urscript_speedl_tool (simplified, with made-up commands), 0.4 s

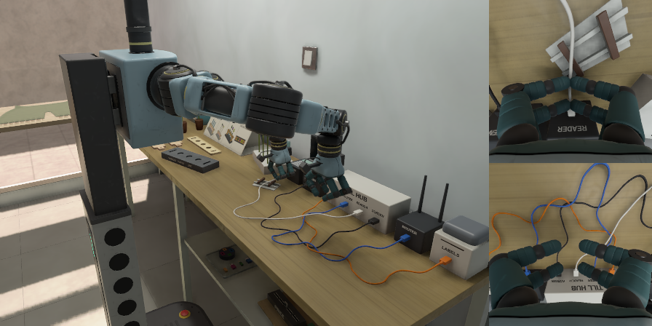R 214 471 899, 0 100 0, -50 0 87, 20, tips 19 -18 109, 19 18 109, -19 18 109, -19 -18 109. L 130 581 1272, 9 100 4, -42 0 91, 0, tips 19 6 110, 19 -7 110, -19 -7 109, -19 6 109. Base. Camera 602, -1 37 93, 100 2 0

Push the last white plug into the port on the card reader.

right: speedl(in_tool([0.000, 0.000, 0.000, 0.00, 0.00, 0.00]), a=5)
right: rq_move(209)
right: set_thumb([0.000, 0.000, 0.000])
right: set_index([0.000, 0.000, 0.000])
right: set_middle([0.000, 0.000, 0.000])
right: set_ring([0.000, 0.000, 0.000])
left: speedl(in_tool([-0.011, 0.001, -0.002, 0.00, 0.00, 0.00]), a=5)
left: rq_move(255)
left: set_thumb([0.000, 0.000, 0.000])
left: set_index([0.000, 0.000, 0.000])
left: set_middle([0.000, 0.000, 0.000])
left: set_ring([0.000, 0.000, 0.000])
set_base([0.000, 0.000, 0.000])
